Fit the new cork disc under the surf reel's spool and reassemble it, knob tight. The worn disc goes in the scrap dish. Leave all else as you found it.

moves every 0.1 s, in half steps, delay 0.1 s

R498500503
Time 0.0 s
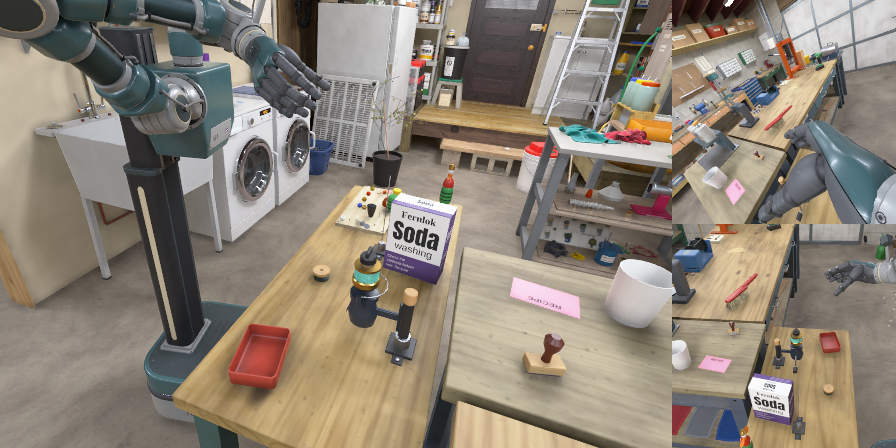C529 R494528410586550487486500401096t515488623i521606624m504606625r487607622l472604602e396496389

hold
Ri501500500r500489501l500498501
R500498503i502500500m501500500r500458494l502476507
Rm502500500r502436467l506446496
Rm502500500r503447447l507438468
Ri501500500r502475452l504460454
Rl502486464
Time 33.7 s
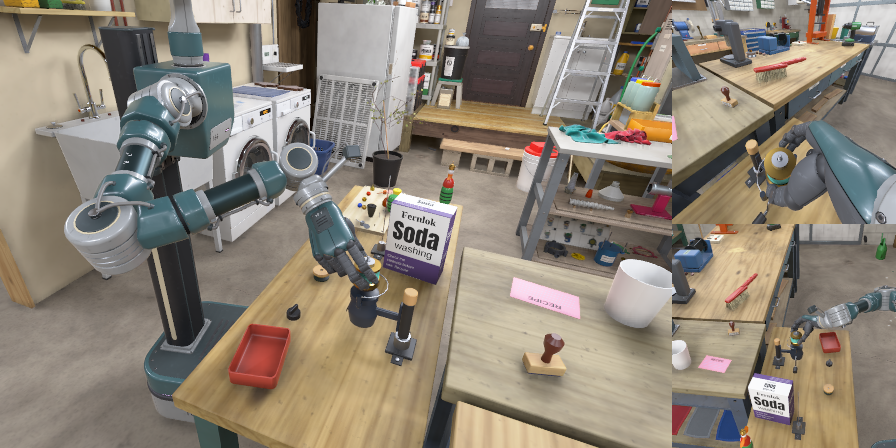C529 R518599387558581504506500400053t515514624i524581625m506582625r490540566l478539559e416579376

Rt500504500i500495500m500495500
Rt500503500i500495500m500495500
Rt500503500i500495500m500495500
Rt500504500i500495500m500495500
Ri500495500m500495500
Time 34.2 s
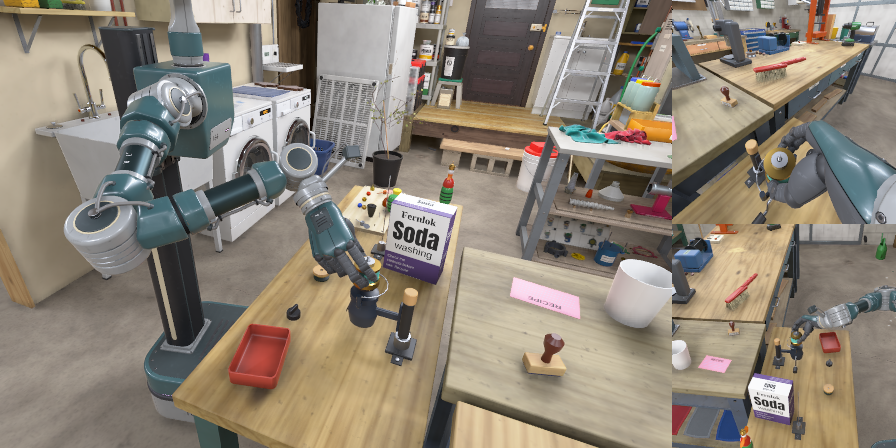C529 R518599387558581503506500400041t515518624i524574625m506574626r490540566l478539559e416579376

Rt500499500i499500500m500495500
Rt500503500i499498500m500498499
Rt500508499i499496499m500497498r500501498l501500498
Rt500513498i500494499m500496498r500500497
Rl501501497
Ri500493499m500494499r500500497
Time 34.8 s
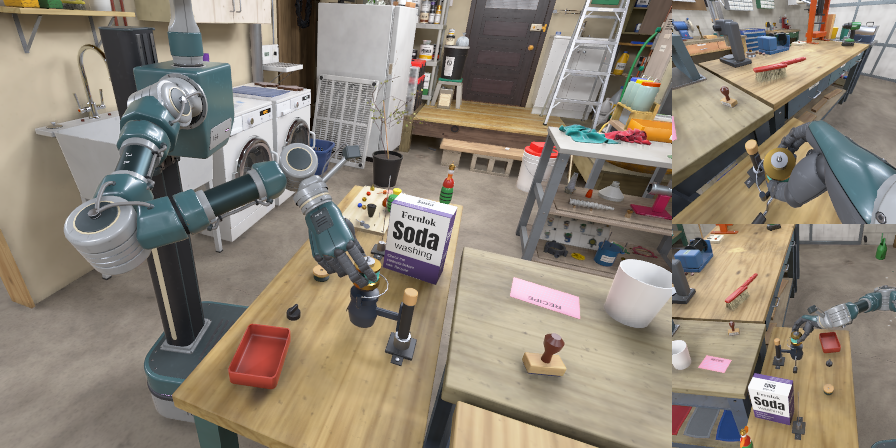C529 R518599387558581504506500400039t515519624i524573625m506573625r490540564l479539558e416579376

R499492502r500500497l501500497
R499480502l500500498
R499462504i499494499r500500497l500500498
R499448504t501511498l500500498
R498440503
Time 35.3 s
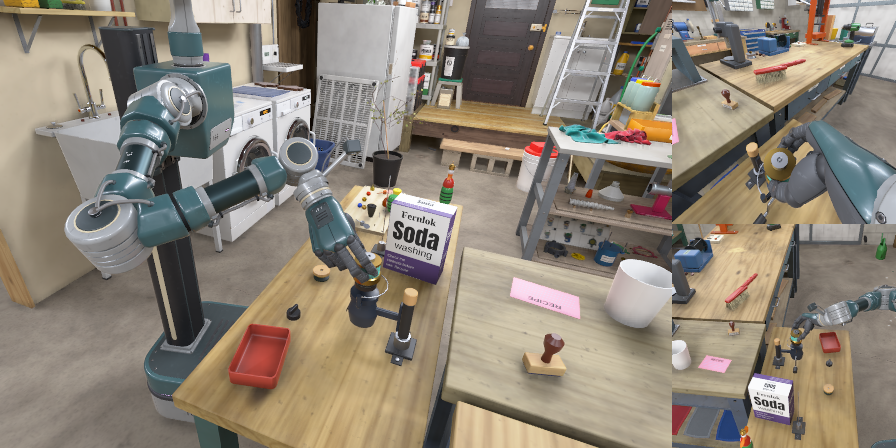C529 R518594387558581503506500400039t515519624i524573625m506573625r490540560l479540554e418577375

R498436503t502511498r500501497l500501498
R499438502e516476495
R498444499e509470492
R494456491500498500500
R488470479500496500500r500501499l500501499
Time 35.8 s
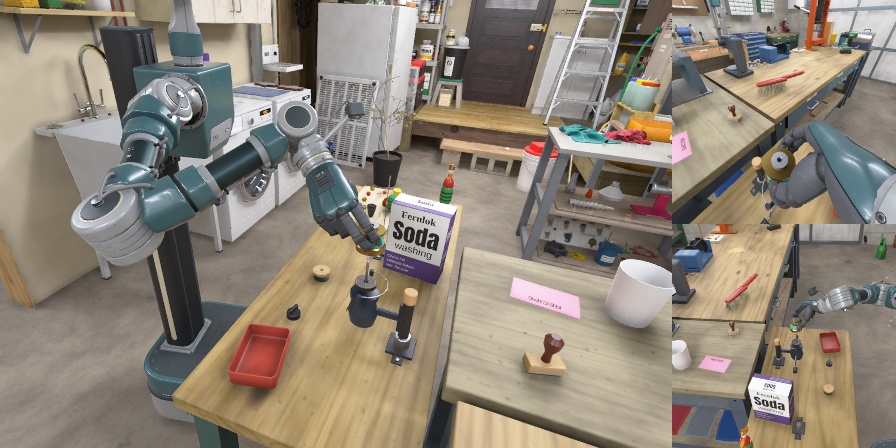C529 R518579387558581503506500400039t515519624i524573625m506573625r490541557l478541552e421571374

R482486461500494500500
R473502442498490499500
R471514436498486499500r499502499
R476524442498484499500e410332497
R482536451498484499500
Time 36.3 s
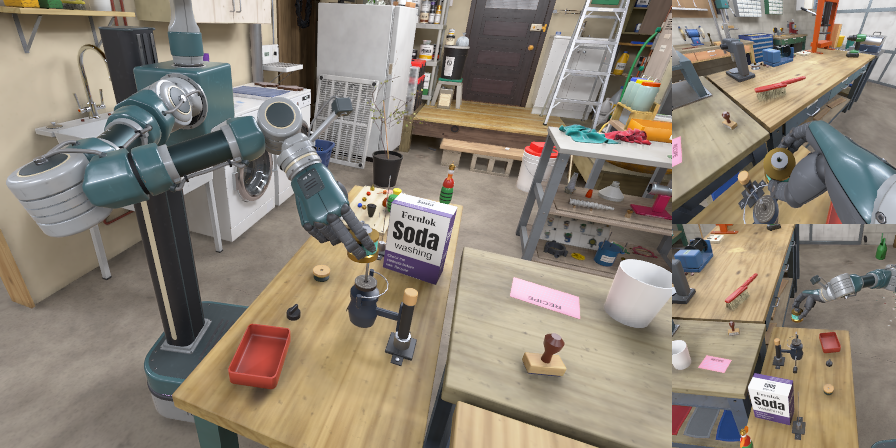C529 R512579373557582508515500401039t515519624i524573625m506573625r490543556l478542551e400545370

R480556453501484498500
R481574456501484498500
R484592465500482500500
R487604478500482500500
R492610487500482500500
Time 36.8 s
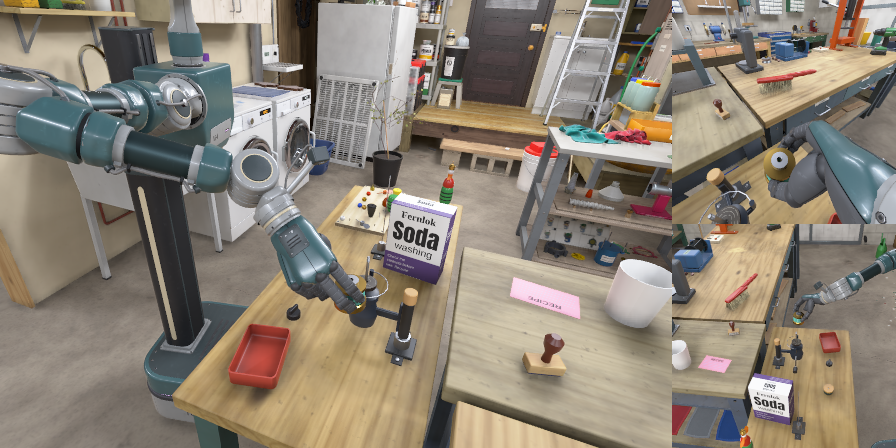C529 R508599362556581518530500405039t515519624i524573625m506573625r489543556l478542551e396533372

R495608494498484499500
R497604498498486499500
R497594500500488500500
R497576500500492500500
R497554500
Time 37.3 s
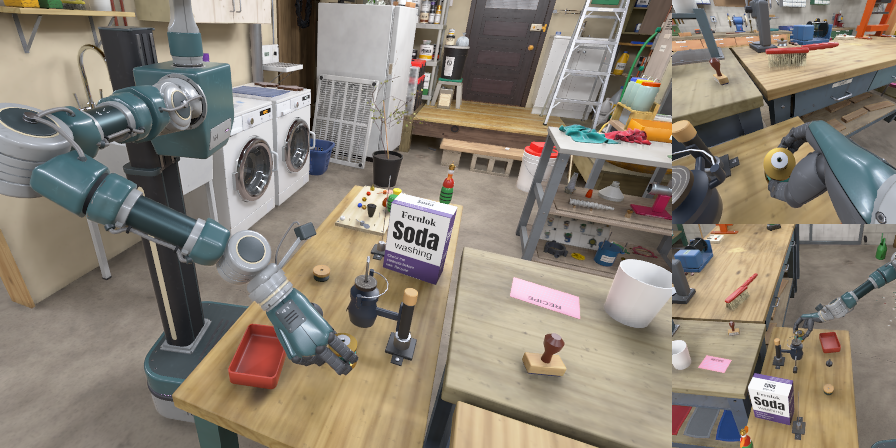C529 R507627360553581526544500410039t515519624i524573625m506573625r489543556l478542551e399548370

R497532500
R499518502
hold
hold
Rt500510499
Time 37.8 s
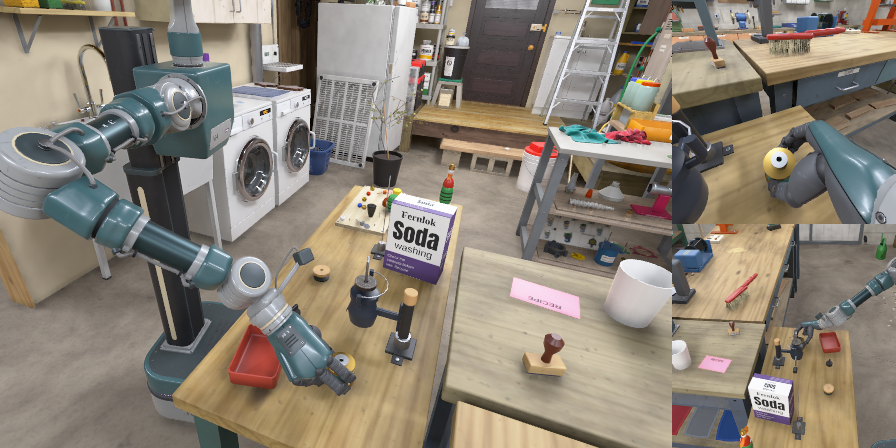C529 R507634360553581526544500410039t516519624i524573625m506573625r489543556l478542551e400552370

R499500502500498500500t500505500i500498500m500498500
Rt500499500i500501500m500501500
hold
Rt500498500i500502500m500502500
R499496502t500498500i500502500m500502500
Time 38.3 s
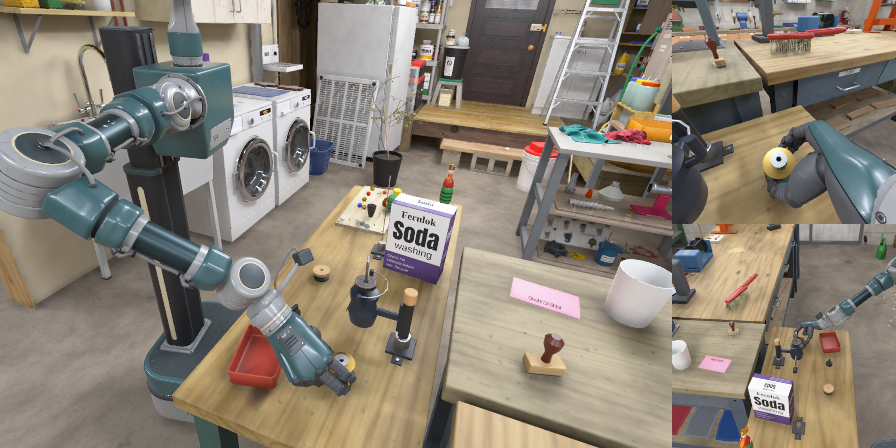C529 R507634360553581527545500411042t516517624i524575626m506574625r489543556l478542551e400552370

R499484502t500496500i500504500m500504500
R498468503t499495500i500506500m500507500r500498504l501498502
R499446504t499497500l500499503
R501424506499502502500r500498507l501498506
R504408511494502508500r500500504
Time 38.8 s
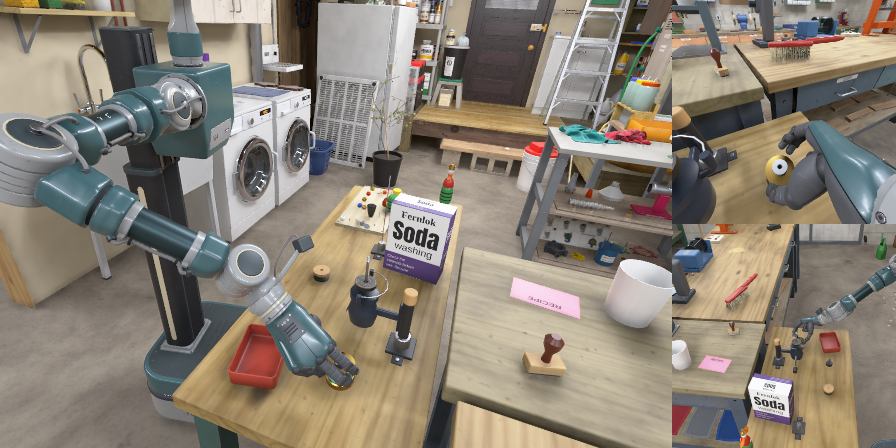C529 R507623360553581526544500410053t515512624i524581626m506581625r490541560l478540554e399544370

R508400519488502516500r500500503l501500502
R513398532485502524500r500500502l500500502
R518400543486502529500r500500502
R518414549484502531500r500500502l501499503
R517430550486502529500r500500502l501500502e566626499
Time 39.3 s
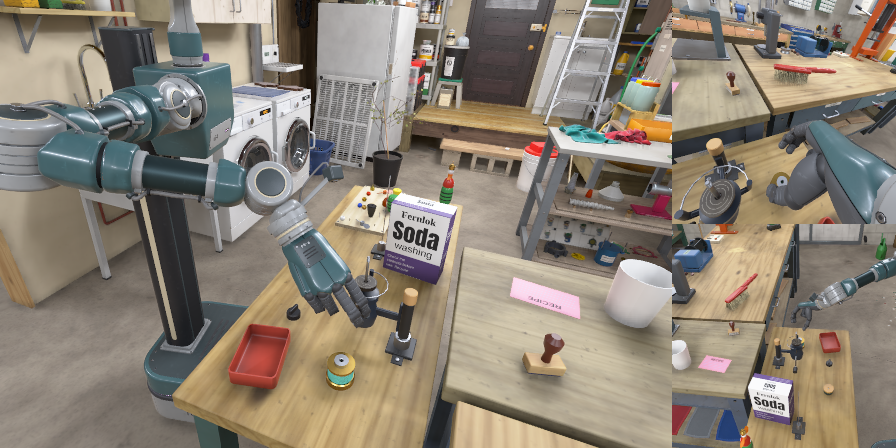C529 R510597368534593513543497410054t515512624i524581626m506582625r490541564l478539558e401549370

R524444561486504529500e608632513
R534452578483504532500r500499501
R537472585484504531500e639562534
R532496574488502523500e604514528
R518526549490502513500e549494512
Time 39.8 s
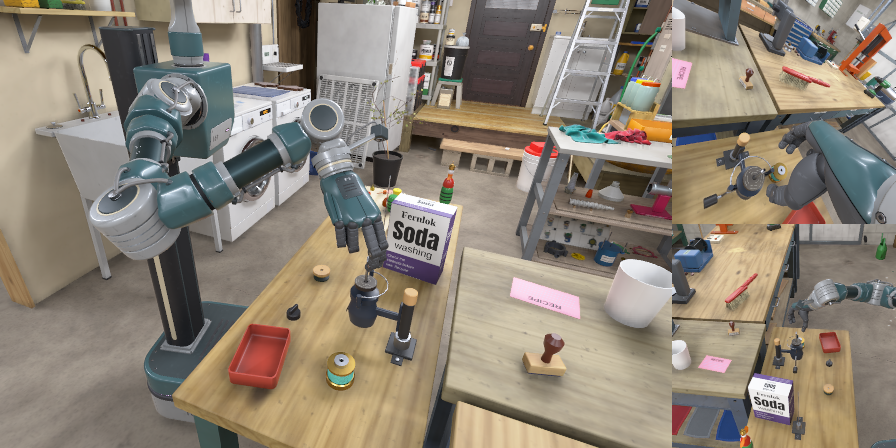C529 R518588386508600500541496409054t515512624i524581626m506582625r490540566l479539560e432571376

R506554522e504488498
R499558504e485492494
R499546502
R500526503500500500500
R500510503
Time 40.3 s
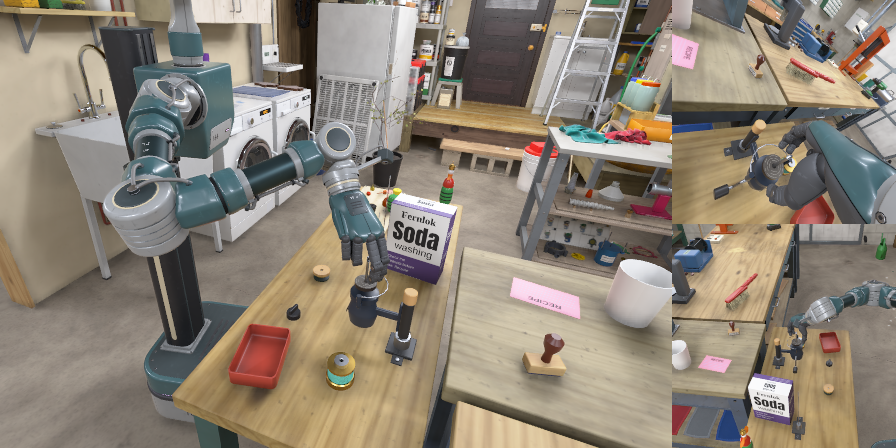C529 R518600389506600498540495409054t515512624i524581626m506582625r490540566l479539560e432570376

hold
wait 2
R499506502
R497514500
R496518502
R498518503
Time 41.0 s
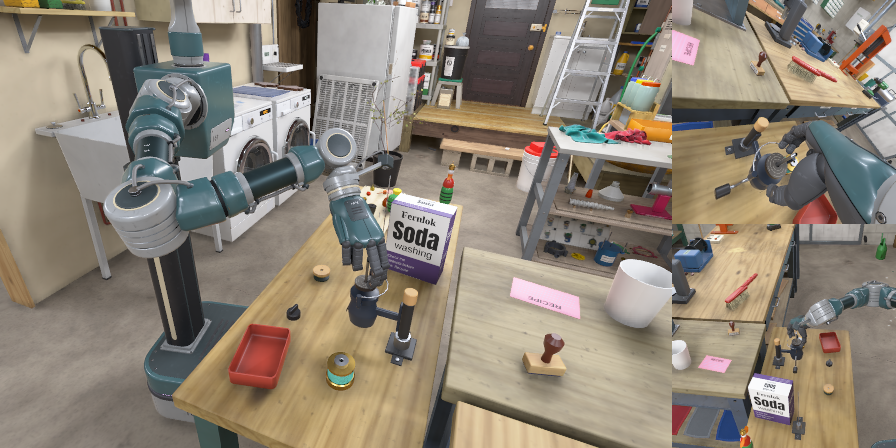C529 R518603388506600498541496409054t515512624i524581626m506582625r490540566l479539560e431571376

R499516502
R499512502
R499506502
R498502503
hold
